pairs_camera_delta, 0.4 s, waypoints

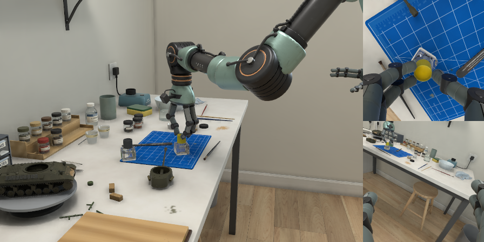R 672 -166 1506, -98 18 -11, -20 -57 79, 126, tips 0 -75 146, 12 74 147, -12 74 147. L 0 33 1104, 0 96 28, -71 -20 68, 20, tips 0 20 145, 12 -18 146, -12 -17 147. Camera 1162, 0 -96 -28

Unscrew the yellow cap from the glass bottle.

R: position x=-1 y=+0 z=+0 | L: position x=+0 y=+0 z=+0 rotation rx=+0.1 ry=+0.0 rz=+0.1 grip=-20 thumb thumb_x=+0 thumb_y=-25 thumb_z=-11 index index_x=+0 index_y=+19 index_z=-7 middle middle_x=+0 middle_y=+20 middle_z=-9
